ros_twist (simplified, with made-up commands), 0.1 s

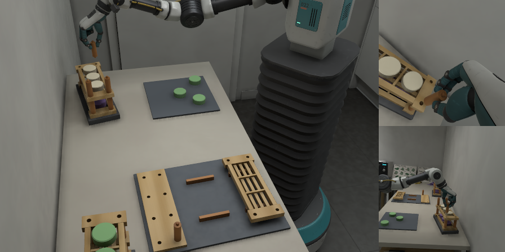R 511 -695 202, 2 0 -100, 87 -49 1, 12, tips 15 31 124, 23 59 125, 7 57 126, -10 43 56, -22 42 51. Base. Camera 1413 499 912, -63 -49 -61, -62 79 1

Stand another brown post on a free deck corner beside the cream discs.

twist: {linear: {x: -0.002, y: 0.000, z: -0.021}, angular: {x: 0.00, y: 0.00, z: 0.00}}
gripper: {position: 0.000}
thumb: {thumb_x: 0.000, thumb_y: 0.000, thumb_z: 0.000}
index: {index_x: 0.000, index_y: 0.000, index_z: 0.000}
middle: {middle_x: 0.000, middle_y: 0.000, middle_z: 0.000}
ring: {ring_x: 0.000, ring_y: 0.000, ring_z: 0.000}
little: {little_x: 0.000, little_y: 0.000, little_z: 0.000}
cmd_vel: {linear: {x: 0.000, y: 0.000}, angular: {z: 0.00}}
